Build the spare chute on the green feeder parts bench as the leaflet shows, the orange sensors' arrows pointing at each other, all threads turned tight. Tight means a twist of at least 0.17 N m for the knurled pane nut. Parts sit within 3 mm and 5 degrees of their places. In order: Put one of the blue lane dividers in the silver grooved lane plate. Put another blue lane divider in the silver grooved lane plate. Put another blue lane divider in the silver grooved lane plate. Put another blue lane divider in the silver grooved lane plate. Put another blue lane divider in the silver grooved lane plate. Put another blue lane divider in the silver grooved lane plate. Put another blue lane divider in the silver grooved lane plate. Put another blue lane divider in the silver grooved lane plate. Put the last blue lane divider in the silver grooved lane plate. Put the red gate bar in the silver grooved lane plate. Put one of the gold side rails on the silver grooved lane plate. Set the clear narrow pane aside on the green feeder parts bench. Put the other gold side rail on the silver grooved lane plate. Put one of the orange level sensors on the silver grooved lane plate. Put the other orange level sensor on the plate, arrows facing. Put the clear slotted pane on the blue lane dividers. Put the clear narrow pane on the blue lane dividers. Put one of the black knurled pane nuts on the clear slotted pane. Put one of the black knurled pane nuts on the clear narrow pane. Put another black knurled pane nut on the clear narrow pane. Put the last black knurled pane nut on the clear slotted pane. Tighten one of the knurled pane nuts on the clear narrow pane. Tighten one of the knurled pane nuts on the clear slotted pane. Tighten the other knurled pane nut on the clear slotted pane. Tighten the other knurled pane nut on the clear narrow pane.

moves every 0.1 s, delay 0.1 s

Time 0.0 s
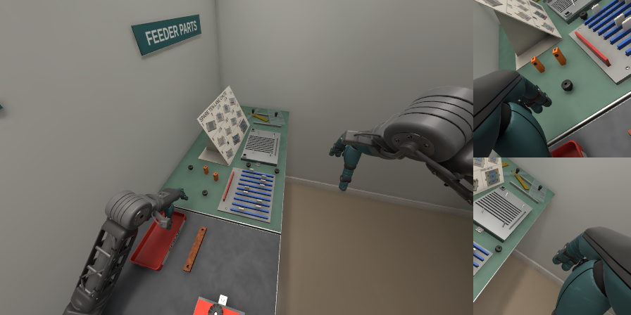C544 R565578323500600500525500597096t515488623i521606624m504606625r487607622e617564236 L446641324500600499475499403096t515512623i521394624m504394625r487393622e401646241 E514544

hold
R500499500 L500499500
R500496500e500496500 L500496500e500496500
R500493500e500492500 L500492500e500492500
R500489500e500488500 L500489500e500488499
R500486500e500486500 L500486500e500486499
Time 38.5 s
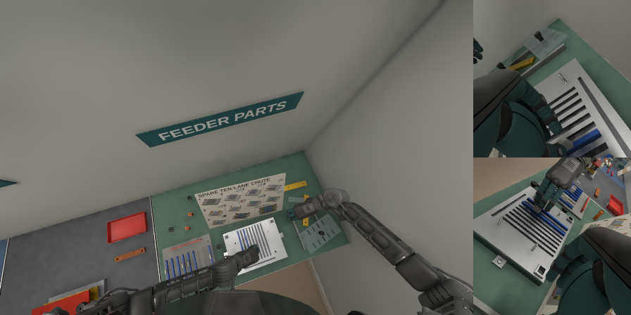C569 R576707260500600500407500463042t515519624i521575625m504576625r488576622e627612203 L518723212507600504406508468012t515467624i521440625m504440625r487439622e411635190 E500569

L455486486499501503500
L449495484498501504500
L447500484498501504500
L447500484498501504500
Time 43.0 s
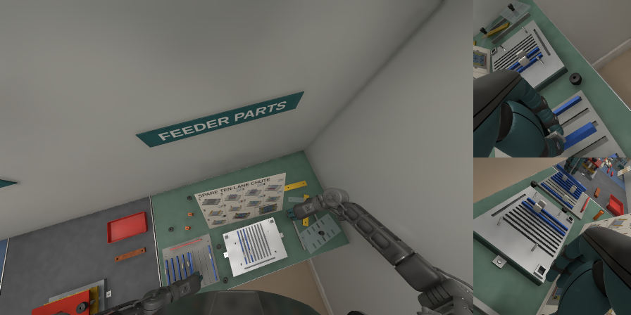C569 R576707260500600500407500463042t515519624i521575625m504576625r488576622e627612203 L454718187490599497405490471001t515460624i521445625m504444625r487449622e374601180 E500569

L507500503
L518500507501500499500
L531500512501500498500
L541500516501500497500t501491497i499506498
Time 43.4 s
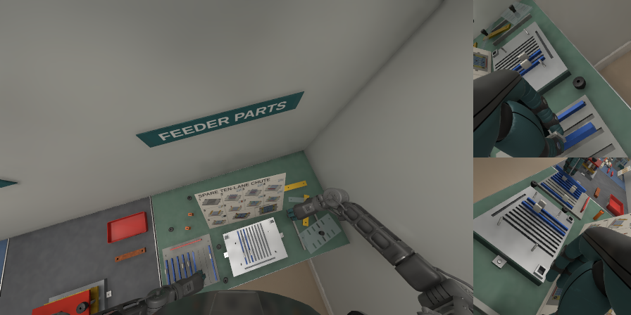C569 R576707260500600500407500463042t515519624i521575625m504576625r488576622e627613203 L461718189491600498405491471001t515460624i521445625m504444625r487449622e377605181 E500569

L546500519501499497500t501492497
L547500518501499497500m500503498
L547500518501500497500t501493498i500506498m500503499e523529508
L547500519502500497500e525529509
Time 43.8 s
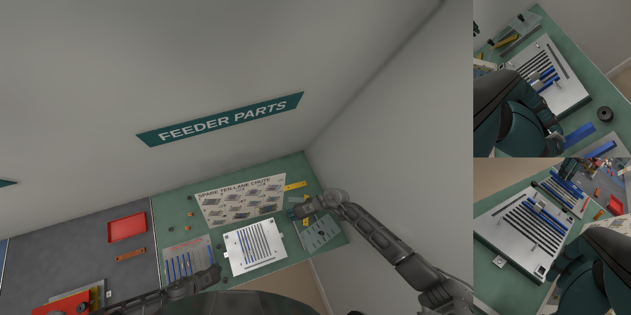C569 R576707260500600500407500463042t515519624i521575625m504576625r488576622e627613203 L481718197496600499405496470001t515460624i521444625m504444625r487449622e385617184 E500569

L548499519502499497500t501491497i500507497
L548499517501499497500t501492497i500506498
L547500518501500497500t501493498i500505498
L547500519502500497500t501494498
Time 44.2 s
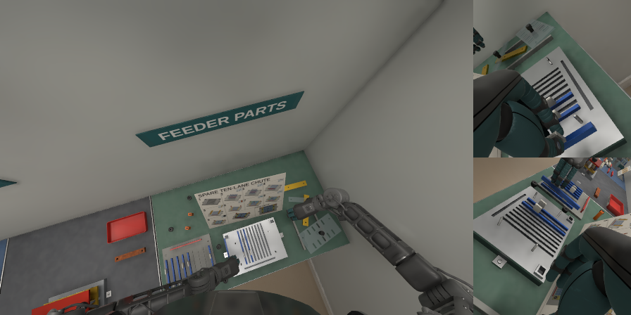C569 R576707260500600500407500463042t515519624i521575625m504576625r488576622e627612203 L503718206500600502405501470001t515460624i521445625m504444625r487449622e398628187 E500569

L547500519502499497500
L547500518501499497500t501494498
L544503517501500497500
L538510515503500498500
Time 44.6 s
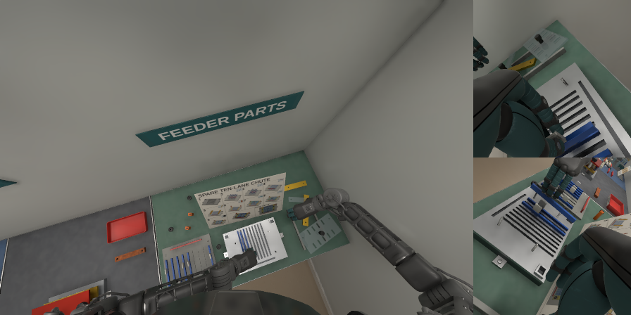C569 R576707260500600500407500463042t515519624i521575625m504576625r488576622e627612203 L520718213504600503405505469001t515461624i521445625m504444625r487449622e413636190 E500569

L527517510504500499500
L514522505504500500500
L504519502
L500510500501500500500
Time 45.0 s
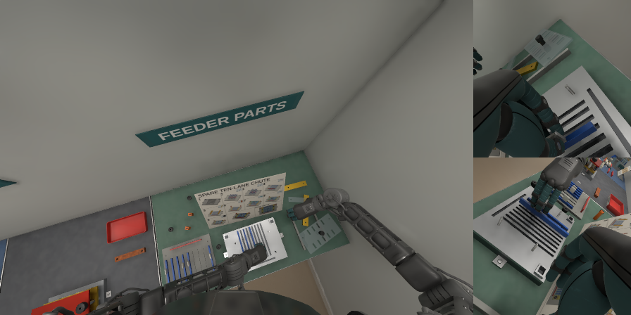C569 R576707260500600500407500463042t515519624i521575625m504576625r488576622e627612203 L528726215504600508405506469001t515461624i521445625m504444625r487449622e423639190 E500569

hold
hold
hold
L500503500501500501500
L499506500502500502500
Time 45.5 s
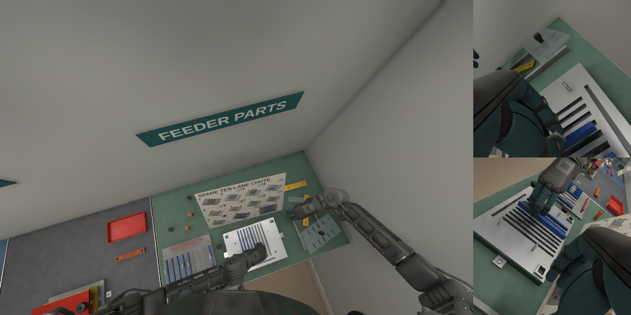C569 R576707260500600500407500463042t515519624i521575625m504576625r488576622e627612203 L528727216504600509405506469001t515461624i521445625m504444625r487449622e424639189 E500569

L500507499
L500506499
L500505499
L500503498
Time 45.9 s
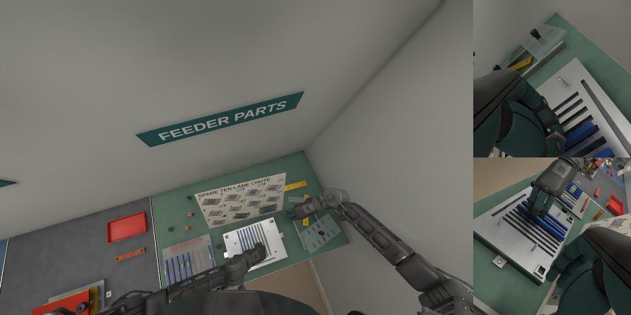C569 R576707260500600500407500463042t515519624i521575625m504576625r488576622e627612203 L528729215503599510405506469001t515461624i521445625m504444625r487449622e425639188 E500569

L500502499499500500500
L500502500498500499500
L499503502497500499500
hold
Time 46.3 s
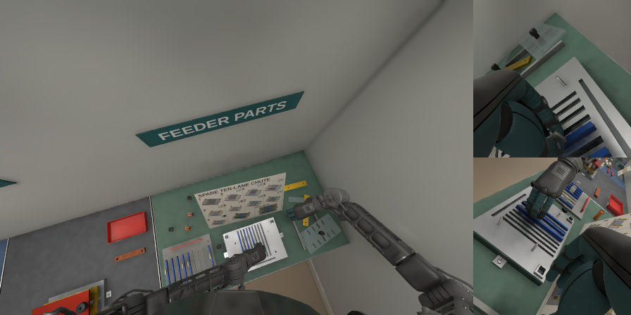C569 R576707260500600500407500463042t515519624i521575625m504576625r488576622e627612203 L528730215503600508405506469001t515461624i521445625m504444625r487449622e425639190 E500569

L500501501
L500500500499500500500
hold
L500500501
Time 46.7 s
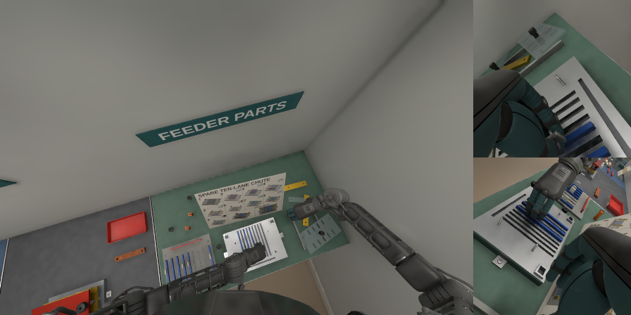C569 R576707260500600500407500463042t515519624i521575625m504576625r488576622e627612203 L528731215504600506405505469001t515461624i521445625m504444625r487449622e425639191 E500569

Lt501495499i499503499
Lt500498500i500501500m500501500
Lt500501500i500499500m500499500r500499500
Lt500503500i500497500m500497500r500496500
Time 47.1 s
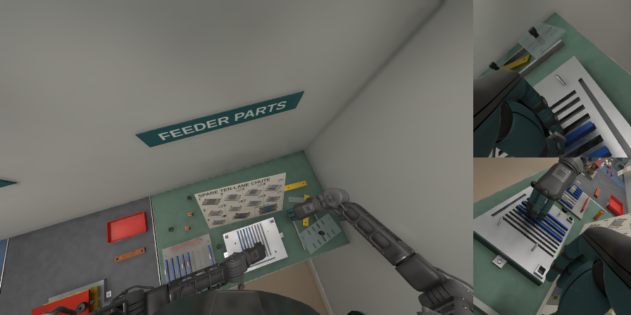C569 R576707260500600500407500463042t515519624i521575625m504576625r488576622e627612203 L528731215504600506405505469003t515462624i521444625m504443626r487449622e425639191 E500569

Lt500503500i500497500m500496500
Lm500497500
Lt500502500r500493500
Lt500502500i500499500r500494500
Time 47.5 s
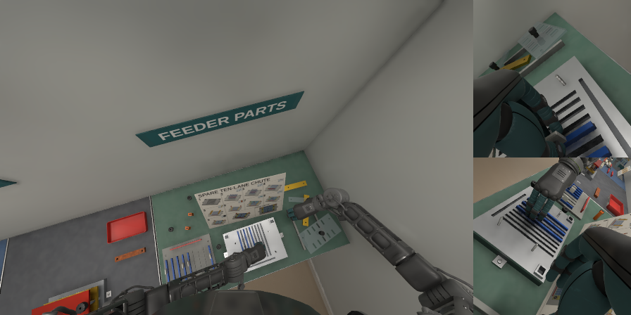C569 R576707260500600500407500463042t515519624i521575625m504576625r488576622e627612203 L528731215504600506405505469009t515465624i521441625m504440626r487443622e425639191 E500569

hold
hold
Lt500501500
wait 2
L500487500e492499503
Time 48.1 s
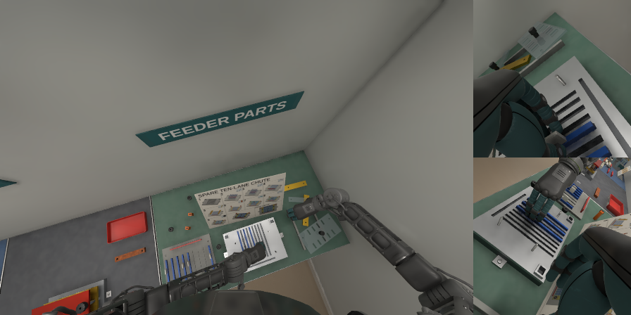C569 R576707260500600500407500463042t515519624i521575625m504576625r488576622e627612203 L528731215504600506405505469012t515467624i521440625m504440625r487439622e425639191 E500569

L497475499
L485471495500498500500
L472475490499496501500
L459483486499494502500
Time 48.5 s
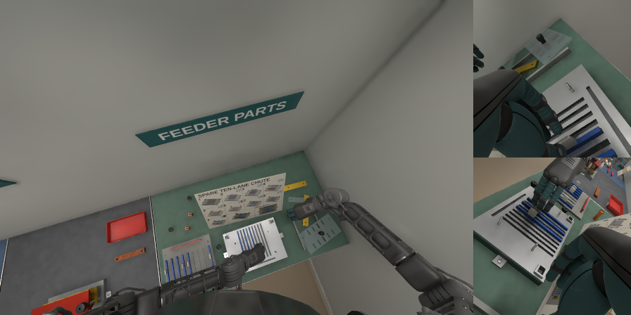C569 R576707260500600500407500463042t515519624i521575625m504576625r488576622e627612203 L522720213503600506406505466012t515467624i521440625m504440625r487439622e416636188 E500569

L452490486499493502500
L449495484499492501500
L448497484499493501500
L449498483498495502500
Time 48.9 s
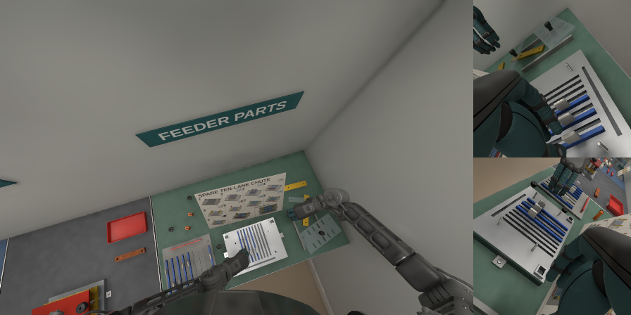C569 R576707260500600500407500463042t515519624i521575625m504576625r488576622e627612203 L501717207501600504410502457012t515467624i521440625m504440625r487439622e401626178 E500569

L449498484498496502500e468471489
L449498485499497502500e469470491
L449499484499498502500
L449500483498499502500
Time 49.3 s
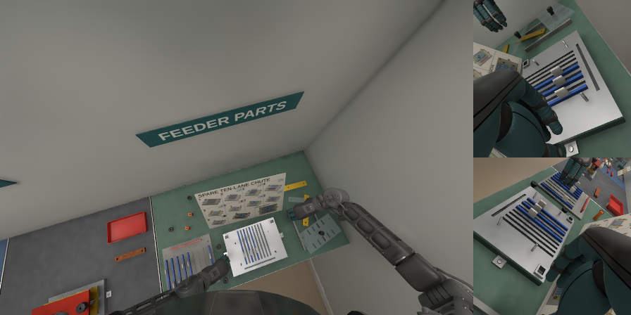C569 R576707260500600500407500463042t515519624i521575625m504576625r488576622e627613203 L479716201498600502412499453012t515467624i521440625m504440625r487439622e388614174 E500569

L449500483498501502500
L448501484498503502500
L449502484498504503500
L449504484498506503500
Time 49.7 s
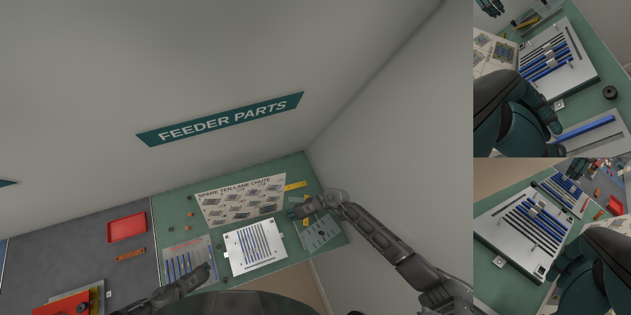C569 R576707260500600500407500463042t515519624i521575625m504576625r488576622e627612203 L458717194495600499411495456012t515467624i521440625m504440625r487439622e378601173 E500569

L450505484498508502500
L450508484499510502500
L454511485499510503500
L468519489499507502500
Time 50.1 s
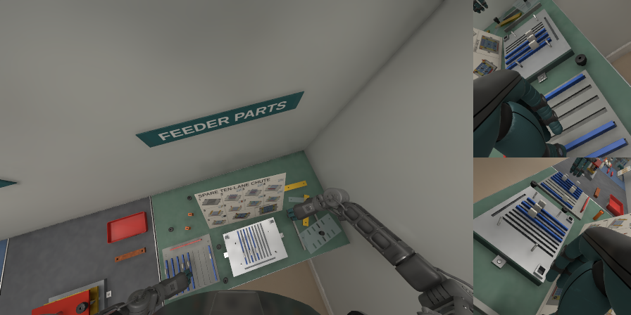C569 R576707260500600500407500463042t515519624i521575625m504576625r488576622e627612203 L437720187491600498406491468012t515467624i521440625m504440626r487439622e373592173 E500569

L483524495499503501500
L495518498
hold
hold
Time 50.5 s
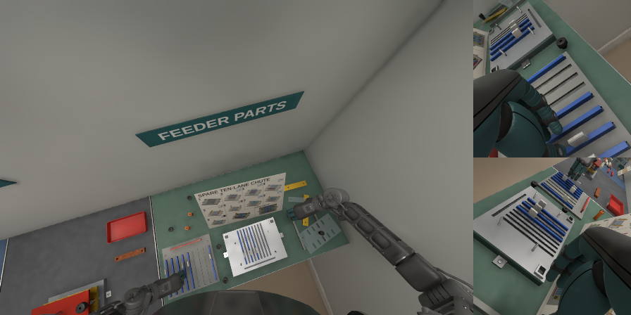C569 R576707260500600500407500463042t515519624i521575625m504576625r488576622e627612203 L433727186491600497405490470012t515467624i521440625m504440625r487439622e375596172 E500569

hold
L503504494
L504508489500501500500
L505511487
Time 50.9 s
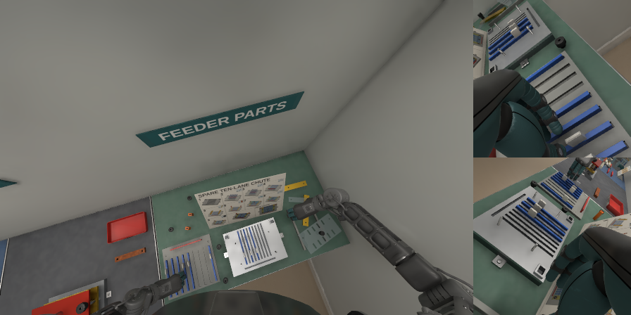C569 R576707260500600500407500463042t515519624i521575625m504576625r488576622e627612203 L434728183491600497405490471012t515467624i521440625m504440625r487439622e377597170 E500569

L503513491
L502513495
L501512498
L500508501
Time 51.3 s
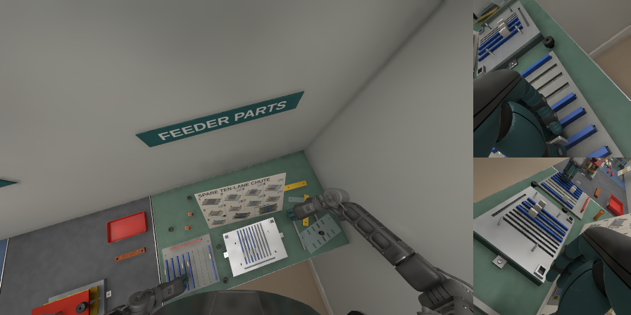C569 R576707260500600500407500463042t515519624i521575625m504576625r488576622e627612203 L435734181490600497405490471012t515467624i521440625m504440625r487439622e382601167 E500569

hold
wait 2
Lt500498500i500501500m500501500r500505500
Lt501492498i499504499m500503499
Lt500498500i500501500m500501500
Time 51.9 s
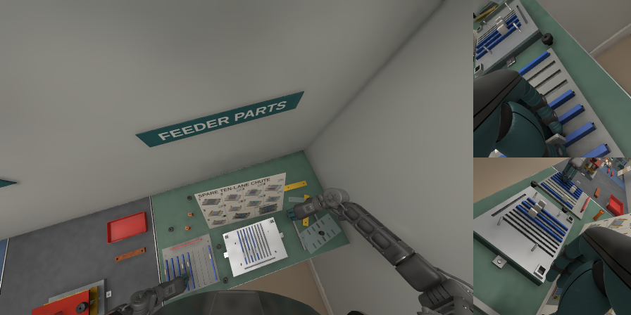C569 R576707260500600500407500463042t515519624i521575625m504576625r488576622e627612203 L435734181490599497405490471010t515465624i521441625m504440625r487442622e382601167 E500569

Lt500493498i500504499m500503499
Lt500501500i501500500m500501500
Lt500494498i500504499m500502499r500502500
Lt501489496i499507497m501503498r500503500
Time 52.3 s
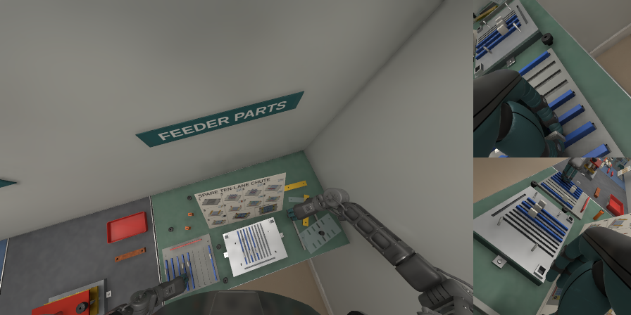C569 R576707260500600500407500463042t515519624i521575625m504576625r488576622e627612203 L435734181490600497405490471003t515461623i521443625m504443625r487444622e382601167 E500569

Lt501487495i499508497m501504498
L500496500
L500489500
L500479500
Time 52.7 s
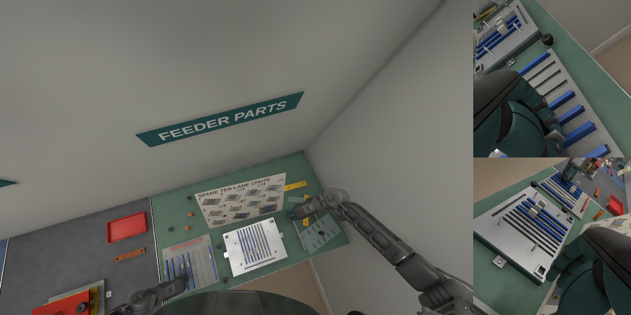C569 R576707260500600500407500463042t515519624i521575625m504576625r488576622e627612203 L435733181491600497405490471001t515459622i521444625m505443624r487447622e381600167 E500569

L499471500
L500468500i499508497
L500471499
L501479499
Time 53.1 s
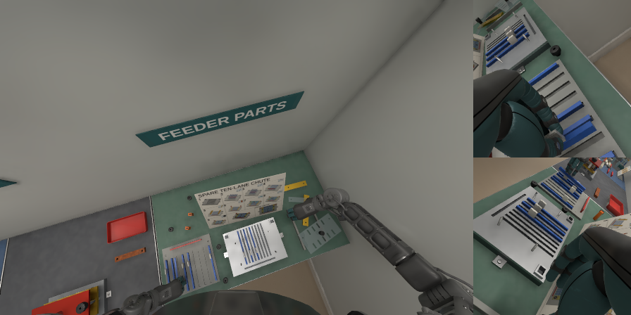C569 R576707260500600500407500463042t515519624i521575625m504576625r488576622e627612203 L435721181490599497405490471001t515459622i521444625m505443624r487447622e374590169 E500569

L501490500
hold
hold
hold
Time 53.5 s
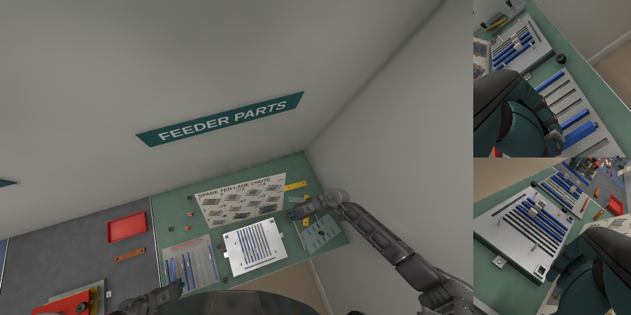C569 R576707260500600500407500463042t515519624i521575625m504576625r488576622e627612203 L435717181490599497405490471001t515459622i520444625m505443624r487447622e373588170 E500569

hold
L513500505
L527500510501500499500
L540500516501500498500e499524524
L547500516501500498500e503529526
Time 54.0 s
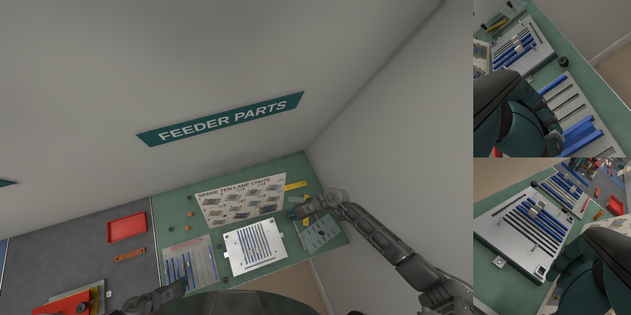C569 R572711261500600500407500462042t515519624i521575625m504576625r488576622e624616204 L439721183491600498405491471001t515459622i520444625m505443624r487447622e369598174 E500569

L549500519501500498500
L551500519501500497500t502490496i500508497
L551500518500500497500
L551500519500499497500
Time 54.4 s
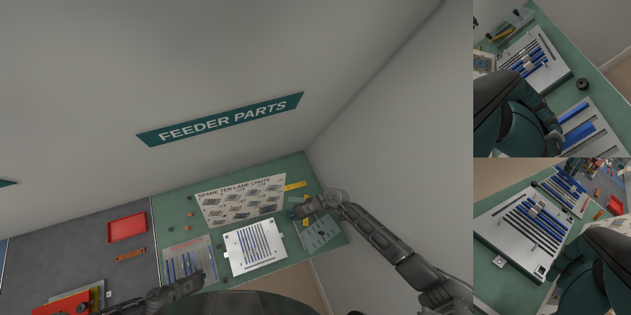C569 R576707260500600500407500463042t515519624i521575625m504576625r488576622e627613203 L463718191495600499404495471001t515459622i521444625m505443624r487447622e378608183 E500569

L551500519501499497500
L550500518501500498500
L550499518501500498500
L551499520501500497500
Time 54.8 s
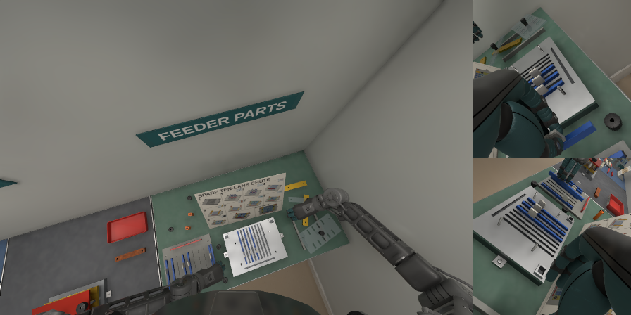C569 R576707260500600500407500463042t515519624i521575625m504576625r488576622e627612203 L487718200498600501404498471001t516459622i521444625m505443624r487447622e388620187 E500569

L551500519501500497500
L551500519501500498500
L550500519501500498500
L550500518501500497500
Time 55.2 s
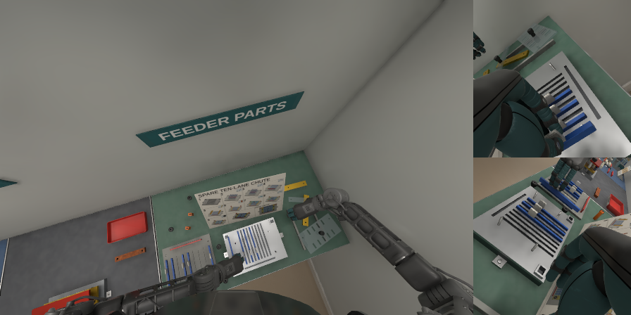C569 R576707260500600500407500463042t515519624i521575625m504576625r488576622e627612203 L506718207501600502404502471001t516459622i521444625m505443624r487447622e403632190 E500569

L550500519e539521514
L550501518501500498500e540518514
L545506517502500498500e540515511
L537513514503499498500e538510506
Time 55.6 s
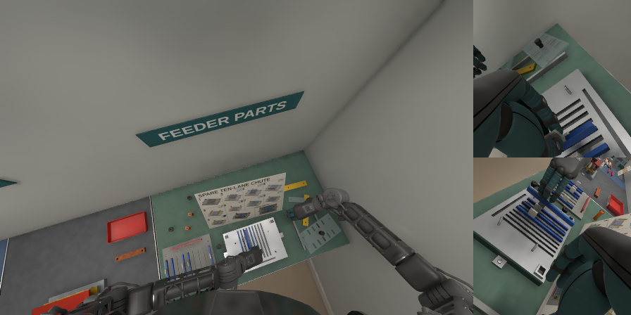C569 R576707260500600500407500463042t515519624i521575625m504576625r488576622e627612203 L527718214504600503405505471001t516459622i521444625m505443624r487447622e420639196 E500569

L523520509504499499500e530506501
L510523504504500500500e520503497
L501516500e510502496
hold
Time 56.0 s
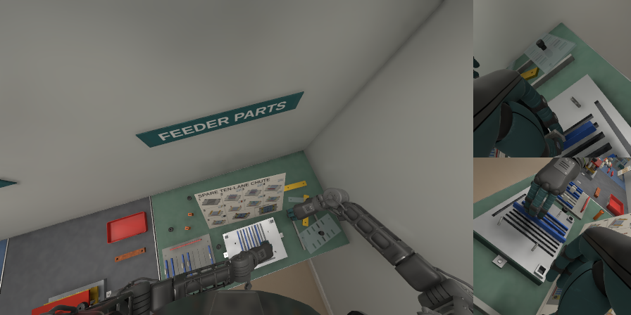C569 R576707260500600500407500463042t515519624i521575625m504576625r488576622e627613203 L535727218505600508405507470001t516459622i521444625m505443624r487447622e429641195 E500569

L500500500
hold
hold
L500503500501500498500
L499506500501500497500
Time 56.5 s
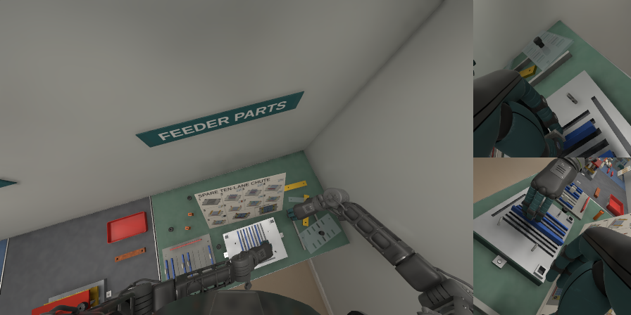C569 R576707260500600500407500463042t515519624i521575625m504576625r488576622e627612203 L535727218506599509405508471001t516459622i521444625m505443624r487447622e429641195 E500569

L499507500
L500507500t502491497m499505498
L501505499
L500503498
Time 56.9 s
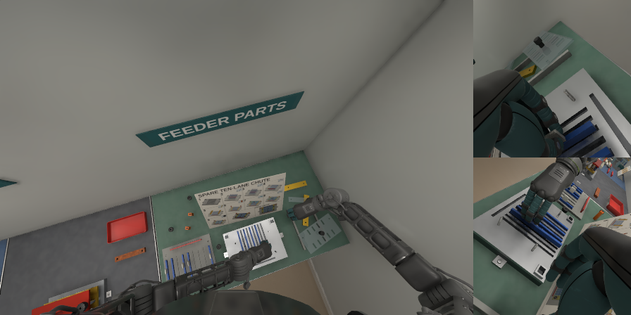C569 R576707260500600500407500463042t515519624i521575625m504576625r488576622e627612203 L535730218508599509405510471001t516459623i521444625m504444624r487447622e430641194 E500569

L500502499499500499500
L500502500498500499500t502489496m501503499
L499502502497500499500
L499502501
